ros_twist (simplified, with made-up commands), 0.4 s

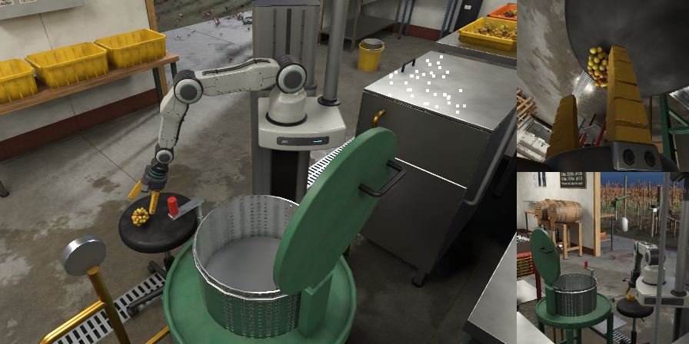R 174 -547 662, 9 -42 -90, -2 90 -43, 89. Camera 1229 -108 1598, -80 0 -60, 1 100 -1

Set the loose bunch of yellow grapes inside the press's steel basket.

twist: {linear: {x: 0.014, y: -0.054, z: -0.123}, angular: {x: 0.01, y: -0.03, z: -0.09}}
gripper: {position: 0.089}
